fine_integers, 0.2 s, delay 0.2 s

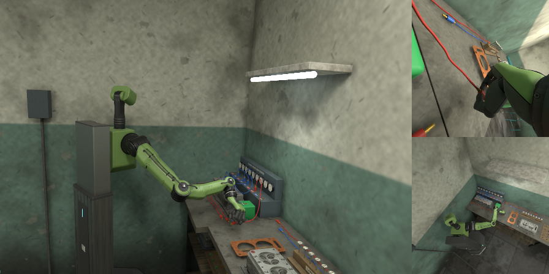R 354 -641 840, -43 -8 -90, -3 -99 10, 2, tips 18 34 106, 18 57 108, 7 44 63, -10 42 56. Base. Camera -708 -1416 1513, 71 68 -16, 70 -72 5
35417,-64095,84041,29747,-770,-6706,206,1824,3383,10615,1840,5742,10776,660,4436,6293,-982,4250,5595,0,0,0

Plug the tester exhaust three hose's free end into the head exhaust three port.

36845,-63727,92549,27361,-1340,-2337,0,1925,4884,9715,2141,4241,9775,660,4536,6293,-982,4350,5595,7,0,2
